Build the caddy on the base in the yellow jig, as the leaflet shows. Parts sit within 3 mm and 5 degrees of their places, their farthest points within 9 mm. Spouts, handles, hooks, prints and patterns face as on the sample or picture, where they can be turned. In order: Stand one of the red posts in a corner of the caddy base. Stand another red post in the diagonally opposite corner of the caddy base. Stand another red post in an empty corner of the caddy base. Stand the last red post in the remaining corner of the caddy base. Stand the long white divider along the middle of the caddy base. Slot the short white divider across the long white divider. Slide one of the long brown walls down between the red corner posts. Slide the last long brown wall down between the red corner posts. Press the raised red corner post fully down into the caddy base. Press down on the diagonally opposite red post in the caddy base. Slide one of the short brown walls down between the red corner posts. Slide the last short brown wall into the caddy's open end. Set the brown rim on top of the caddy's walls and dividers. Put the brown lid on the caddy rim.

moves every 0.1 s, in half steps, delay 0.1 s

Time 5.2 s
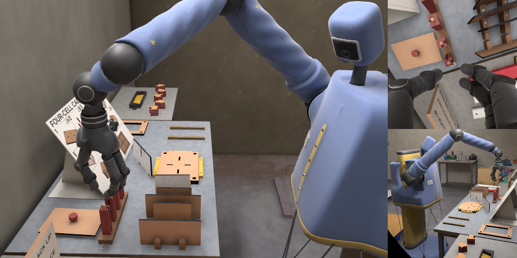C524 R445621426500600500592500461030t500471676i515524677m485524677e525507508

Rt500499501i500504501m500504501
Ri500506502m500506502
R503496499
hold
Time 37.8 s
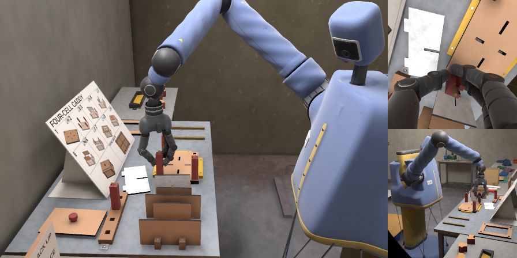C524 R471644500504600496592498538005t500484676i515503673m485520678e527513588

R503512499t500514494i500501501m500484496
hold
hold
R503500499t500511496m500484495
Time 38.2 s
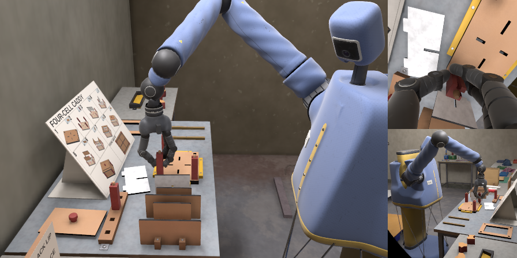C524 R471644500504600496592498538004t500486675i515504674m485521679e526513588

R503488499
R503480499t500509496
R504474497t500508497i500501500m500484495
R504480497m500485495
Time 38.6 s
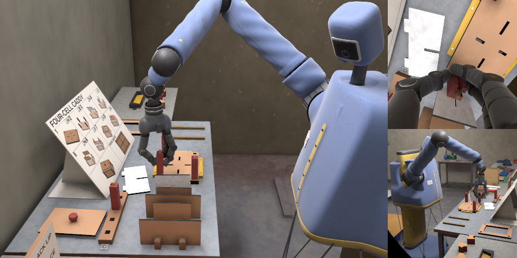C524 R471643500504600496592498538004t500486675i515504674m485522679e527512588

Rt500507497i500502500
R499496497
Rt500506497i500503501m500486495
Rt500507497m500484494
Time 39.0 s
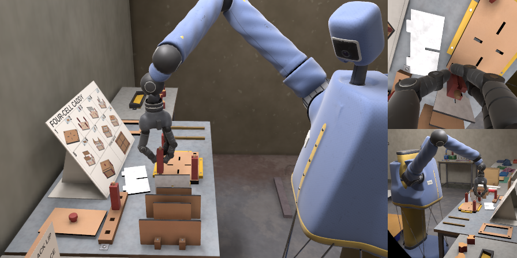C524 R471640500504600496592498538005t500486675i515505674m485522679e528511588

Rt500508497i500501501
Rt500510496i500499500m500483494
Rt500511495i500497499m500482493
R503500499503500499500t500511496
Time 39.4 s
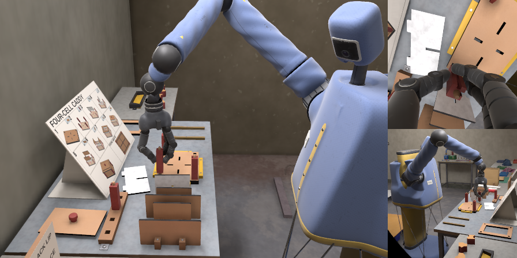C524 R471640500504600496592498538006t500485675i515507675m485522679e528511588

R504502497507502499500t500510496i500499499
R502504496510502498500
R502506496509502500500t500509496m500483494
R502508496
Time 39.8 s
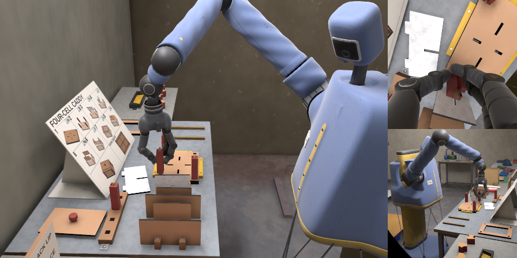C524 R471641500505600501593495537005t500485675i515505674m485522679e527510584

R503510499503500499500
R503512499
R501512498
R502514496t500510496m500482493
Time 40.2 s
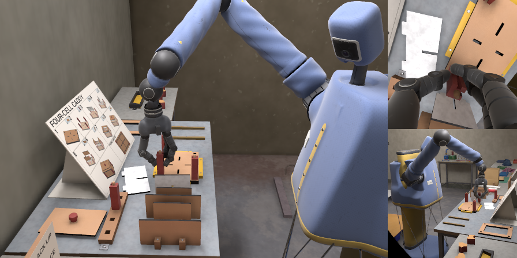C524 R471644500505600503593494537005t500485675i515505674m485522679e526511582

R502518496
R501522498
R501528498t500510496i500499500m500480493
R501524498t500512496i500498500m500479493
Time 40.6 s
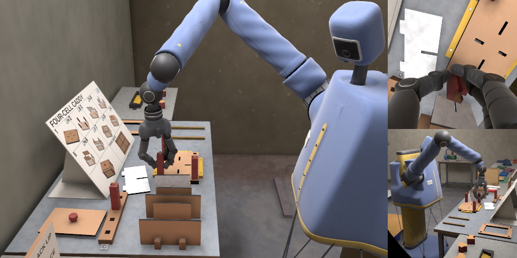C524 R471647500505600503593494537005t500486675i515505674m485522678e524512582

Rt500512495i500497499e495506497
R503508499
Ri500499499m500480493
Rt500511496
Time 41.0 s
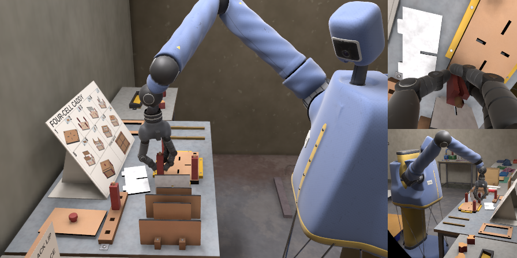C524 R471648500505600502593494537004t500486675i515504673m485522678e523513581

Rt500505498m500490497
Rt500499500m500499500
Rt500498500i500502500m500501500
Rt500497500i500503501m500502500
Rt500497500i500505501m500503500
Rt500493500i500512502m500505499
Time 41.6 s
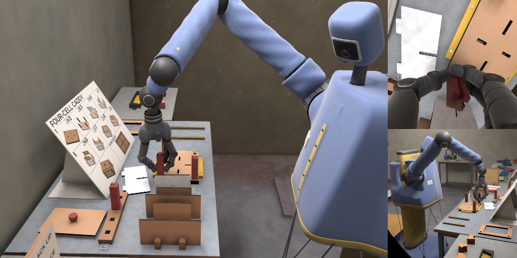C524 R471650500505600503593494537008t500484675i515505673m485524679e523514581

Rt500493501i500514503
Rt500494501i500513503m500501499
Ri500509503m500497500
Rm500496500
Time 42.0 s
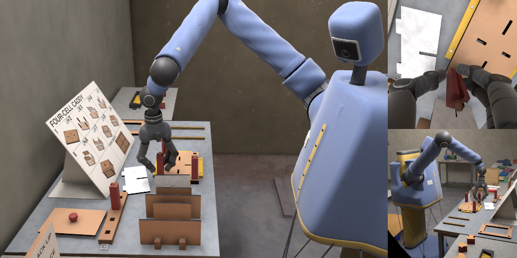C524 R471650500505600503593494537024t500477676i515518676m485528678e523514581

R501496498i500503501
R501494498
R501492498
R503492499i500501500m500499500
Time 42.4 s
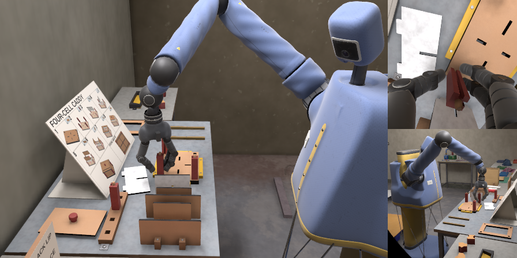C524 R471649500505600503593494537026t500475676i515523678m485525678e523513581

R504484497
R502470496
R501452498
R501438498
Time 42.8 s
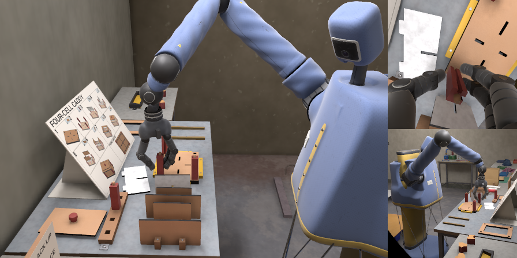C524 R471646500505600503593494537026t500475676i515524678m485525678e525512581

R501432498e528468498
R502434496e529468497
R503448495499500502500t500507500i500492500e522476500
R504470493498500504500t500502500i500498500m500498500
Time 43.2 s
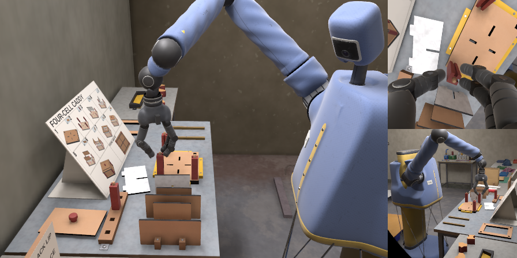C524 R471633500505600502593495537026t500475676i515524678m485525678e531505581

R505484491497500505500t500510497i500492498m500491498
R507492490497500505500t500504500i500495500m500493500
R506494492497500505500t500503501i500496501m500496501
R503500495t500501502i500498501m500497501
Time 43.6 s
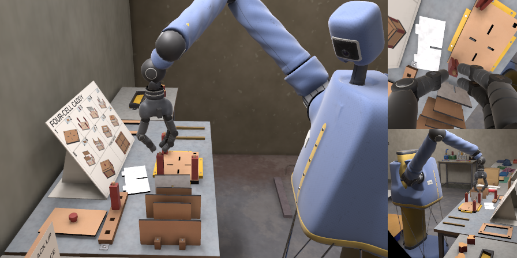C524 R472628498501600501593498537012t500483675i515517677m485519677e534503583

R502504496t500502501i500498500m500496500
R502506496t500509496i500492497m500492497
R502508496t500501500i500498500m500497500
R503514499t500505498i500496499m500496499
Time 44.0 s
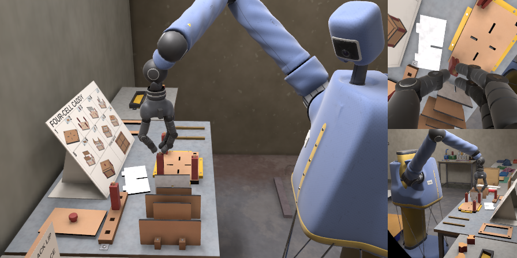C524 R472629498500600500593500537006t500486676i515514678m485514678e534503584

R503516499t500497502i500502501m500501501
R503514499i500502501
R503514499
R503518499t500498501m500503502
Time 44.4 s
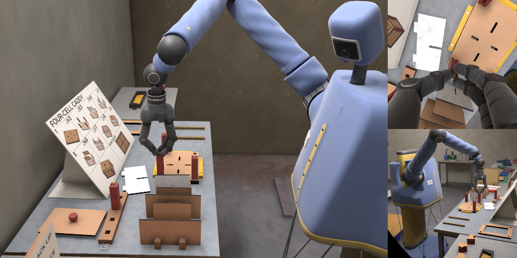C524 R472632498500600500593500537002t500487676i515512677m485511676e532505584

R501522498m500505503
R500526500m500506504
R502524501m500508505
Rm500509506
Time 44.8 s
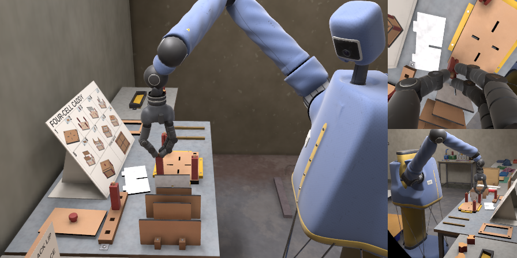C524 R472634498500600499593500537003t500485677i515513678m485508674e531506585

Rm500511507
R502520501m500512507
Rt500501500m500513508
R502516501m500515508
R499508502m500516508
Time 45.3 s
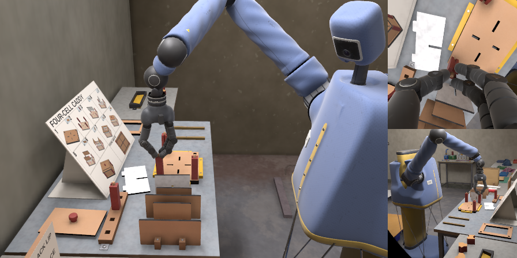C524 R472634498500600499593500537004t500484677i515513678m485508675e531507585

R497498501m500517508
R498488499m500518508
R498466495502502501500e513482488
R494436486502506501500m500509503e523470480
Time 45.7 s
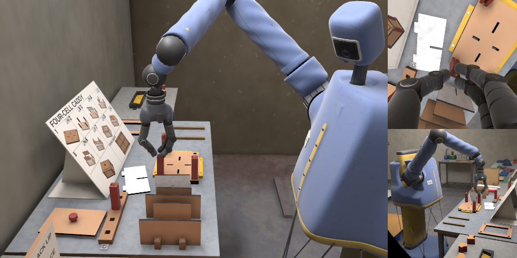C524 R472632498500600499593500537008t500485677i515513678m485518681e532506585

R480430463502518501500t500493500i500507500m500501497e508476462
R460456433502532501500t500487500i500513500m500502495e475498438
R444490411500542500500m500501495e448518420
R438508406500544500500
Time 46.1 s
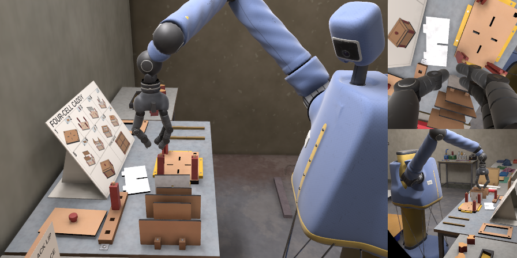C524 R467621491500600500597500524019t500480677i515518678m485525681e533502576

R441512408500544500500
R443512409499546502500
R443514409501546503500
R443514409501544503500e454542405
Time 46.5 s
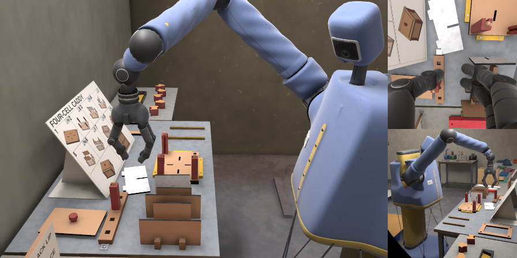C524 R454624471501600500600499491031t500472677i515526678m485526678e521509558

R451512419499538502500e465538418
R464508444499528502500
R480504470499516502500
R493498487
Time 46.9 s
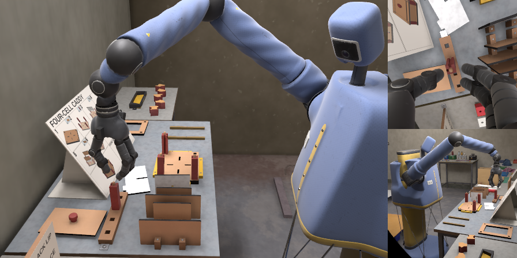C524 R443627455501600500593499464031t500472677i515526678m485527678e513516540

R502498496
hold
hold
hold
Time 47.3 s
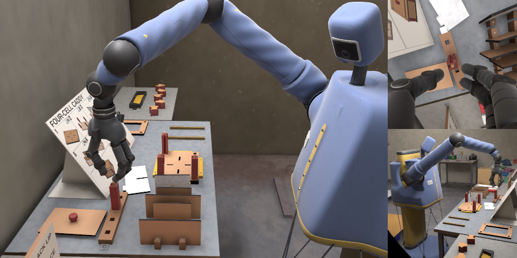C524 R442627453500600500592500462031t500472677i515526678m485527678e513517539

R503510499
R503524499
R501538498
R500544500
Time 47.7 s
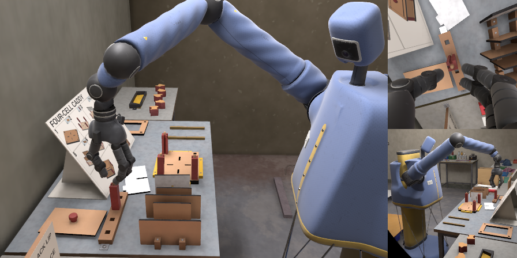C524 R443629453500600500592500462031t500472677i515526678m485527678e512518540

R501546498
R503544499
R504538497
R501528498t500505500i500496500m500495500
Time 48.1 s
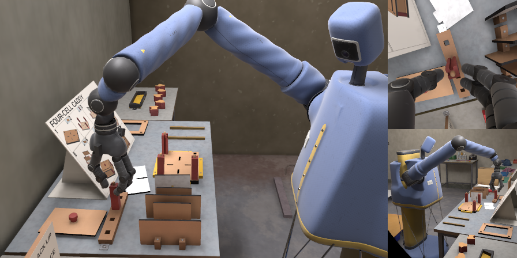C524 R442639454500600500592500462031t500472677i515526678m485527678e508524541

R501516498t500512500i500488500m500487500
R500504500t500506498i500495498m500494498
R497498501t500502500i500497500m500497500
Rt500502499i500498499m500498499
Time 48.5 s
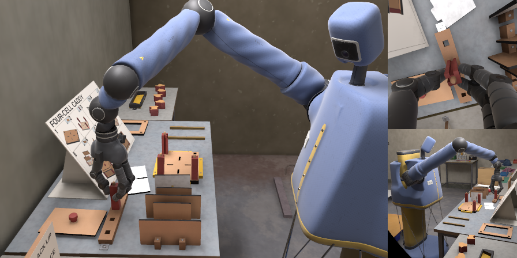C524 R442644454500600500592500462016t500480677i515520678m485518678e506526541

Rt500513496i500489497m500490497
Rt500523491i500482494m500482494
Rt500526488i500478491m500480492
R501496498t500523489i500476490m500487494
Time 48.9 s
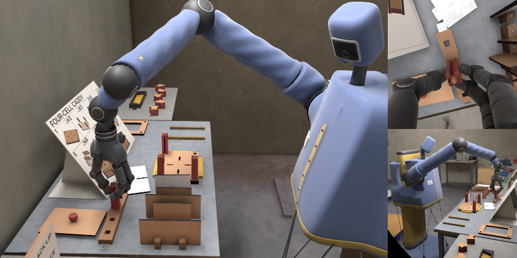C524 R442644454500600500592500462009t500483675i515520678m485511675e506526541

Rt500520490i500473489m500494497
Rt500517492i500479492m500499500
R501488498t500511495i500483494m500504502
R501470498t500509496i500484495m500505503e508484493
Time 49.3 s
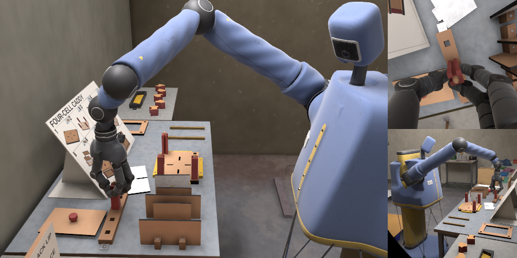C524 R442643454500600500592500462004t500486675i515521678m485503672e506526541

R503440499i500481494e520468492
R504410500m500501501e529456492
R511394510500494500500e538446499
R520390523500486500500t500509497i500482494
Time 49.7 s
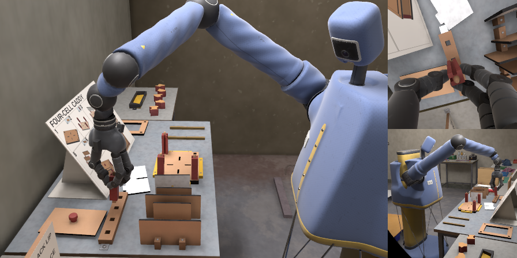C524 R442632454500600500592500462006t500485675i515521679m485507675e511519540

R535404542502478501500i500482493m500498499
R547426562502468501500t500511496i500481493m500497499
R558450576501460498500t500513495
R565474584501456498500i500480493
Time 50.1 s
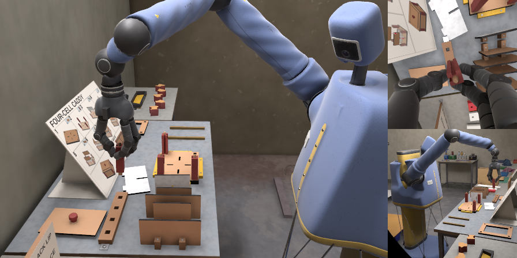C524 R448612463499600500597501477006t500484676i515521679m485506675e522506548

R568492588501454498500t500512495i500482493e550468588
R569502589501452498500t500511496i500483494m500500499e550474588
R569504589501452498500t500510496i500484494m500501500e550480588
R568506588501454498500t500509496e551484586
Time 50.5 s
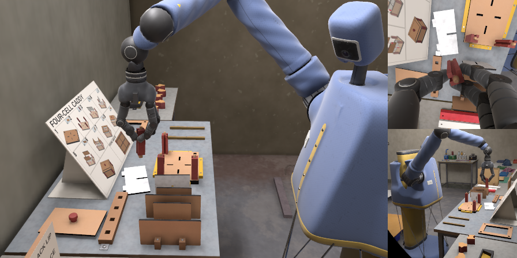C524 R462609482499600500599501511006t500485676i515521679m485505674e533498568

R568508588501454498500i500482494e554486583
R569506586501452498500i500482493e558488581
R568506588503452499500e561490580
R569506586501454498500t500510496i500481493e563494579
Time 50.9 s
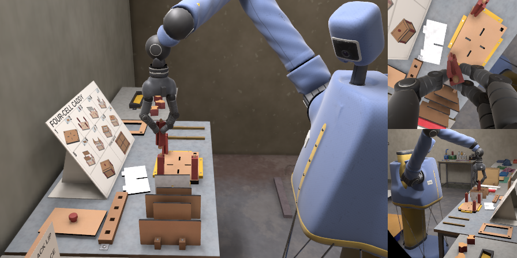C524 R476611501499600500590501544006t500484676i515521679m485506674e546494587

R568506588501454498500e565496580
R568506588503454499500t500511496m500499500e555516591
R568510588502454501500e546534599
R566516587501454498500e549538599
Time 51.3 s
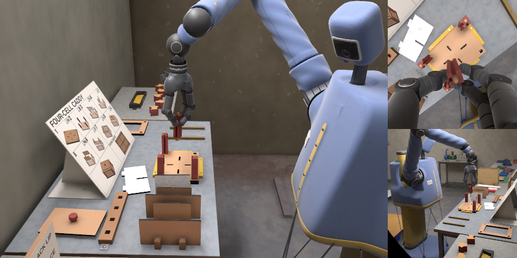C524 R490613521499600500569501572006t500484676i515521679m485506674e560495605

R562526581501456498500m500501500e534554596
R556546571503462499500t500510496i500483494e522560585
R538560548503474499500
R517562520503488499500t500509497
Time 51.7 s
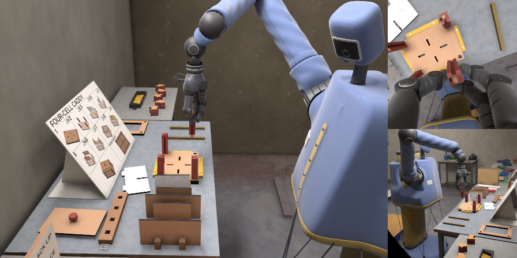C524 R503620539499600499543501590006t500484676i515521679m485506674e569505626

R504554500i500482493
R502542496
R502530496m500499500
R503524499e488512505
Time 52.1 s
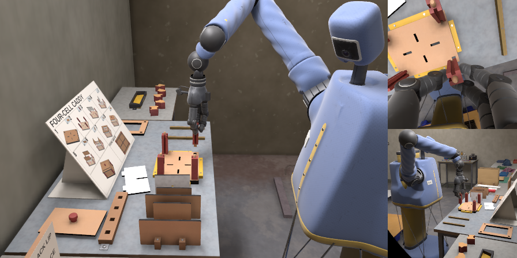C524 R505632542500600500538500593007t500484676i515521679m485506674e564511629

R501518498e494508504
hold
Rt500509496i500484494m500501500
Rt500508497i500485495
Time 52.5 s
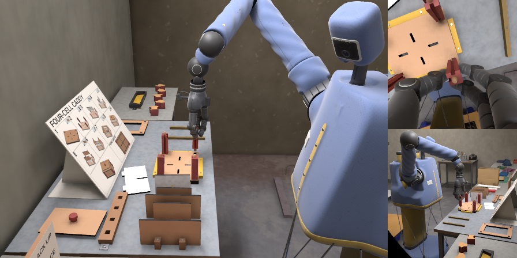C524 R505636542500600500538500593007t500484676i515520679m485506675e562512629

R504498497
R503502499i500484494
R500512500501500498500i500483494
R500516500
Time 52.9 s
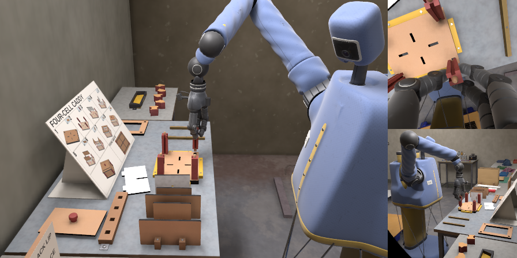C524 R506636542500600500538500593007t500484676i515521679m485507675e562512629

R501514498501500498500
R503512499
R501512498
R501514498
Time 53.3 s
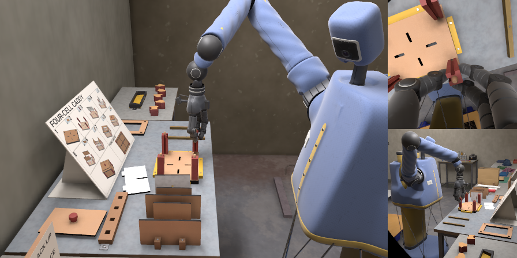C524 R505640542501600501538499593007t500484677i515520679m485507675e560514629

R502518496
R504526497
R503528499t500510496i500484494m500499500
R503522499e490510502
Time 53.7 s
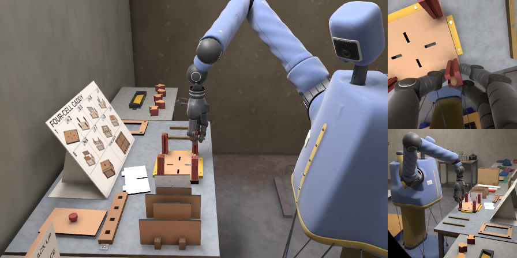C524 R505643542501600501538499593007t500483677i515520678m485507675e558516629

hold
Rt500511496
Ri500483494m500499500
hold
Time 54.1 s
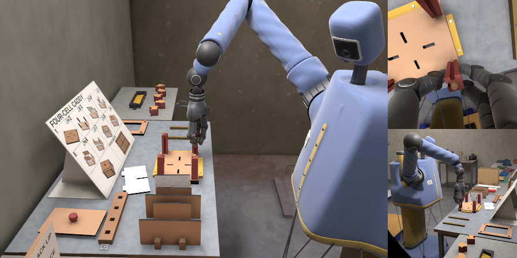C524 R505645542501600501538499593006t500484676i515520678m485505675e557516628

Rt500506498i500491498
Rt500500499i500499500m500501500
Rt500498500i500501500m500502500
Rt500497500i500502500m500504500
Rt500497500i500503499m500505500
Rt500494500i500506499m500512501
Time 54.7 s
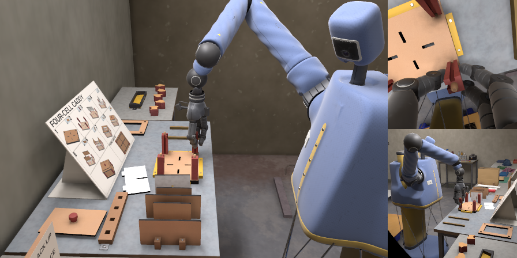C524 R505646542501600501538499593011t500481676i515522678m485508675e556517629

Rt500494500i500506500m500513502
Ri500502501m500511503
Ri500498500m500507502
hold
